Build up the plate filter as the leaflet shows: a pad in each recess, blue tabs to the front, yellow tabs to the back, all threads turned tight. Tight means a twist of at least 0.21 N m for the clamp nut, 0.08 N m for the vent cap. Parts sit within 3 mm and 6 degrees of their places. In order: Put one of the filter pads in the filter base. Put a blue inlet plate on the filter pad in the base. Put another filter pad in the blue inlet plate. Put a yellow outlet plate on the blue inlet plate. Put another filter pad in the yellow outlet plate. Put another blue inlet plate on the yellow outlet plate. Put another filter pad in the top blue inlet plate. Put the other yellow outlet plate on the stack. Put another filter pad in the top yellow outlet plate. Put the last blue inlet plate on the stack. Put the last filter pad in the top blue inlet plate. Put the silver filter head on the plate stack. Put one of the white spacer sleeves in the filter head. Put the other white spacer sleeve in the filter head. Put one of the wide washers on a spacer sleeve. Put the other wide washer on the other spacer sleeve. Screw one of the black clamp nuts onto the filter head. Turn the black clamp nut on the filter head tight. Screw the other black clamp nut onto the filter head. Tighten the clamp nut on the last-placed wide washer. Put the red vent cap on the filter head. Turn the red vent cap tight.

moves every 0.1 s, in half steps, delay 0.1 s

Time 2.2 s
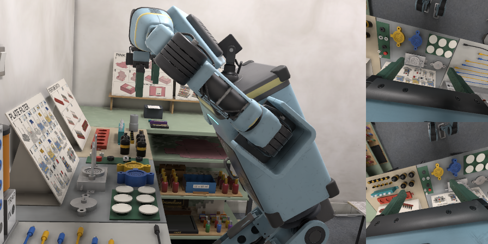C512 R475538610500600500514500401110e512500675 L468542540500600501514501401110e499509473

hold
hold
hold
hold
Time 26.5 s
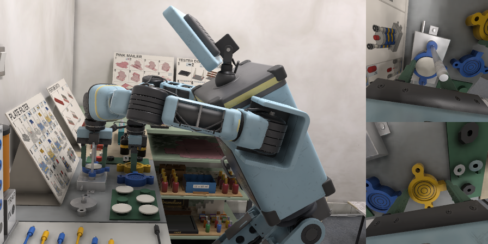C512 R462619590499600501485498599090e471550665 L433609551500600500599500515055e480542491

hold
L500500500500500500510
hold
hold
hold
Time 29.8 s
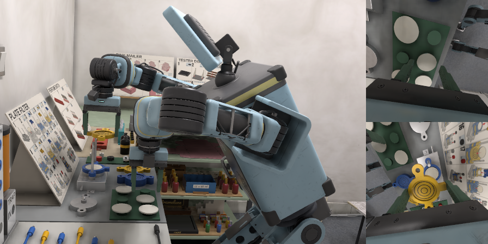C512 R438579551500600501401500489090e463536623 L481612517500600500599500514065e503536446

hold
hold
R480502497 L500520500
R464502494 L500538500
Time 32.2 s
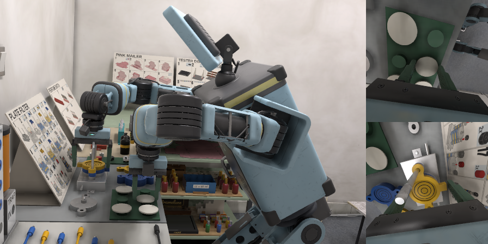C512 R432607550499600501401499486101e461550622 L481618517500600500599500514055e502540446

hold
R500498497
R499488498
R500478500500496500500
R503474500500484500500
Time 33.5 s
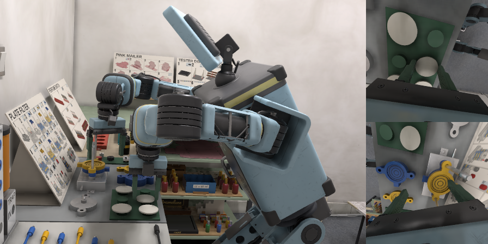C512 R444599555499600501419499442101e461546630 L481618517500600500599500514055e502540446

R548494532500462497500
R546494533499462498500
R546496536500460500500
R546494536502460499500
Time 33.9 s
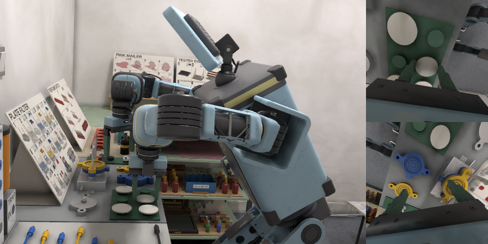C512 R454597561499600501439500421101e462546638 L481618517500600500599500514055e502540446

R543494536502462499500e508494539 L500498500
R541496537500462500500e510494537 L497490502
R542496538500462500500e510498542 L490480510
R542496541500462497500e511502539 L472472533
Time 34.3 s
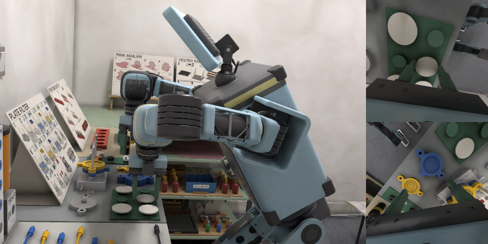C512 R464596569499600501464500407101e464545646 L481618517500600500599500514055e502539446

R539496541500462497500e512502538 L453470554e464476553
R538496542502462499500 L437468570
R535496539500462500500 L428466579
R529498531500462500500 L426468583
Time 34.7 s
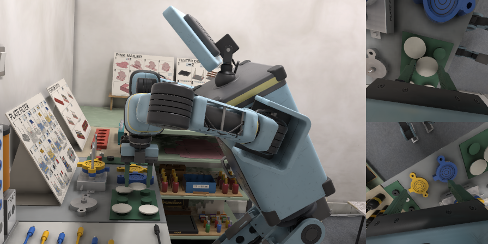C512 R472595578499600501492501400101e467545655 L472611527500600500599500514055e495535456

R520498520500464500500 L426468583
R509500509502478499500 L425468581
R502500503 L430468577
L447472560e483492569
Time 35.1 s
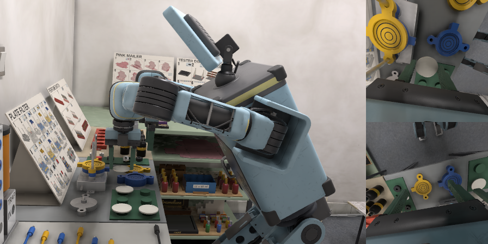C512 R477595583499600501516501401101e468546659 L456604544501600500599499514055e486535475

R500500500500500500500 L464476538
L483486517
L494496505
hold
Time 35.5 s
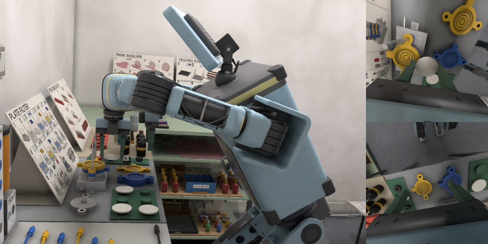C512 R477595583499600501516501401101e468546659 L448599554500600500599500515055e483534486

hold
L478504496
L453510492
L440512492
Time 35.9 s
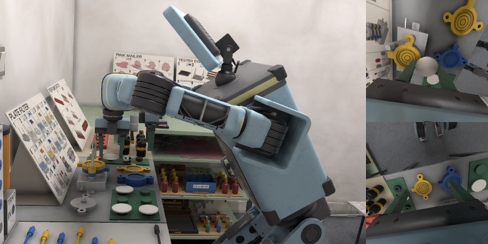C512 R477595583499600501516501401101e468546659 L446599553500600500599500514055e483534487

L440514492
L458516493501500502500
L478518496
L492516499
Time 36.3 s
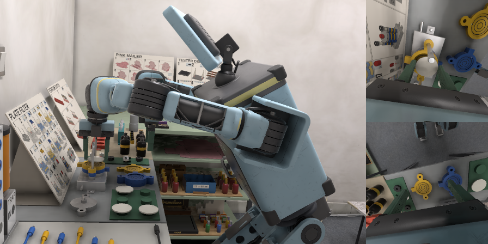C512 R477595583499600501516501401101e468546659 L435602552500600500599500515055e481539491

L497514500
hold
L500504500
hold
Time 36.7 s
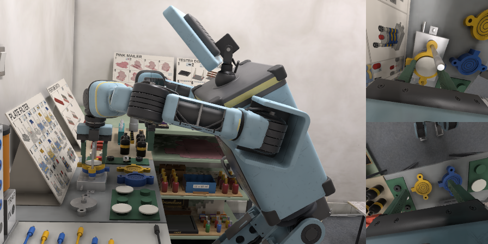C512 R477595583499600501516501401101e468546659 L433605551500600500599500515055e481541491

hold
hold
L500500500500500500510
L500500500
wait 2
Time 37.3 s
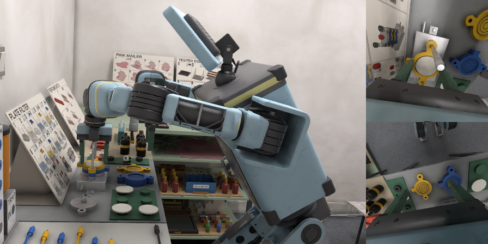C512 R477595583499600501516501401101e468546659 L433605551500600500599500515065e481541491

L500494500
L500480500
L504474492
L511480477
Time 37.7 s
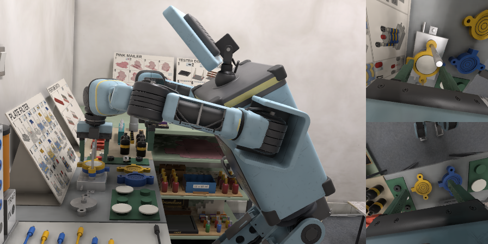C512 R477595583499600501516501401101e468546659 L433603551500600500599500514065e481540491

L521492453
L531500426
R492508476 L541508409e528486409
R478522435 L545514406
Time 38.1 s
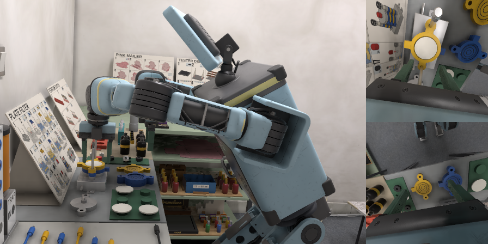C512 R477595583499600501516501401101e468546659 L437601542500600500599500515065e483537480

R467534403e467512410 L548518406
R464536395e472512397 L547522407
R473546418 L551522409
R488560459 L555522411
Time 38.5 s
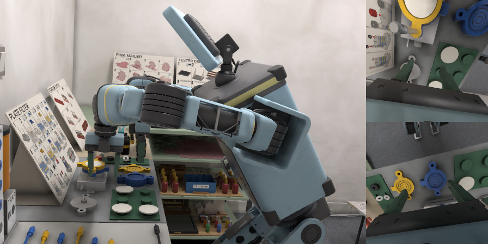C512 R470602563500600502516502401101e463548642 L449606519500600501599500514065e492536460

R497554490 L558520416
R498530501 L563522420e565506426
L558520434
L544516456
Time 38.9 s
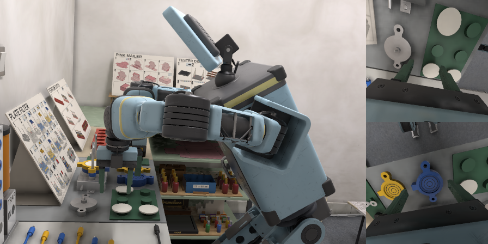C512 R469611560500600501516502401101e461554637 L460610503499600501599500514065e505539443

L525512477
L510506490
hold
hold
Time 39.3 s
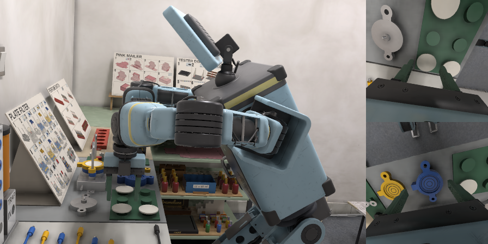C512 R469611560499600501516501401101e461554637 L466612497500600500599500514065e512540436

hold
R500526500 L500518500
R500548500 L499536498
R501544502 L499534498
R500520500 L497518500
